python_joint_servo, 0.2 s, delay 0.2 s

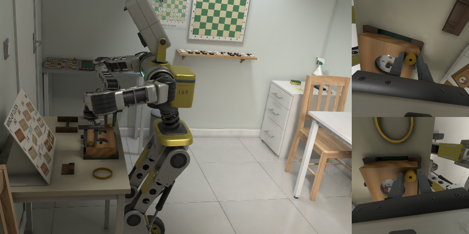R joints 73 39 -99 138 -113 87 0, 246 -107 75, 0 0 -100, -98 -20 0, 31. L joints 89 34 -109 119 -100 74 0, 344 99 76, 0 0 -100, 100 6 0, 31. Torso joints 406. Base. Camera 379 1680 854, -24 -90 -37, -97 21 11
right.servo_j([1.276, 0.673, -1.724, 2.412, -1.975, 1.524, -0.007])
right.gripper.move(0.031)
left.servo_j([1.558, 0.592, -1.899, 2.073, -1.744, 1.283, -0.005])
left.gripper.move(0.031)
torso.move(0.406)
base.move(0.000, 0.000, 0.000)

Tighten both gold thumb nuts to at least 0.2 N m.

right.servo_j([1.393, 0.656, -1.823, 2.417, -1.937, 1.445, -0.831])
left.servo_j([1.525, 0.605, -1.854, 2.076, -1.755, 1.319, 0.850])
torso.move(0.403)
